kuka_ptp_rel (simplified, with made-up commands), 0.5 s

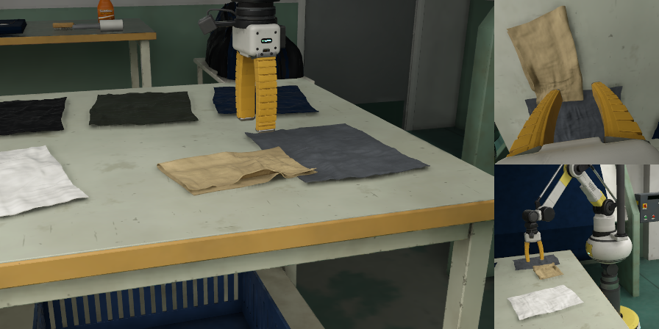R joints -28 44 135 0 90 113, 562 286 910, 0 0 -100, 100 9 0, 63. Torso joints 150. Camera -357 584 1179, 90 -28 -34, -29 -96 0

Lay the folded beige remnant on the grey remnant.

PTP_REL {A1 -0.26, A2 5.90, A3 4.86, A4 -0.04, A5 -0.02, A6 -0.71}
GRIP(38.7)
